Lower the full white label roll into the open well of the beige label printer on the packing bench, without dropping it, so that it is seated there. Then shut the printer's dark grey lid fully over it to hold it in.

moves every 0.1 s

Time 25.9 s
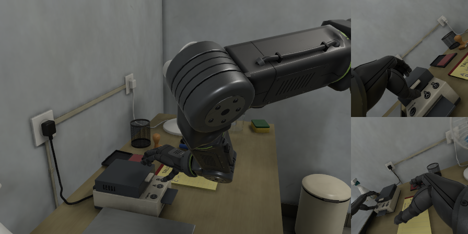C519 R532580474452537421415500552081t513490603i518589604m504589605r489590602l477588586e638529493 L489595419450579536564562454054t513496604i518426606m504432606r489425602l477423591e511522343

L525452493t500518499i500481499m499477500r500483500l500489495
L518458495m499483499r500488500
L512468497
L507481498m500496499l500496498
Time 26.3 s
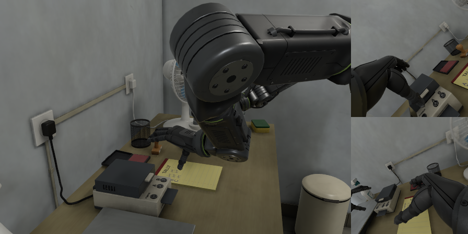C519 R532580474452537421415500552081t513490603i518589604m504589605r489590602l477588586e638529493 L495582418450579536564561454081t513510603i518411604m503411606r489410602l477414587e512511340

hold
hold
hold
hold
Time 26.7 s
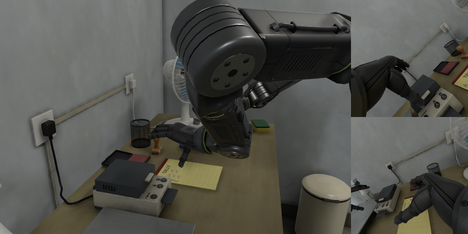C519 R531580474452537421415500552081t513490603i518589604m504589605r489590602l477588586e638529493 L495581418450579536564561454081t513511603i518411604m503410605r489410602l477412586e513509340

hold
hold
hold
hold
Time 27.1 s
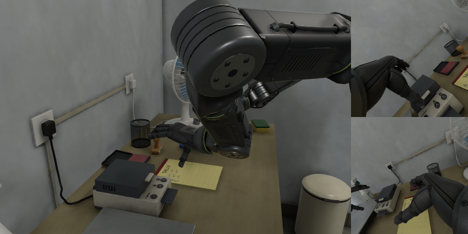C519 R532580474452537421415500552081t513490603i518589604m504589605r489590602l477588586e638529493 L495581418450579536564562454081t513511603i518411604m503410605r489410602l477412586e513509340

hold
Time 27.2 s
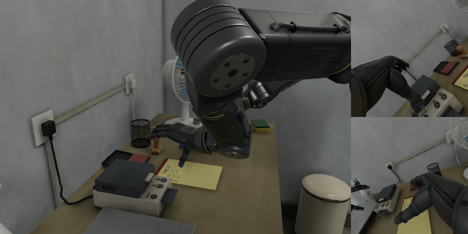C519 R531580474452537421415500552081t513490603i518589604m504589605r489590602l477588586e638529493 L495581418450579536564562454081t513511603i518411604m503410605r489410602l477412586e513509340

hold
hold
hold
hold
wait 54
done
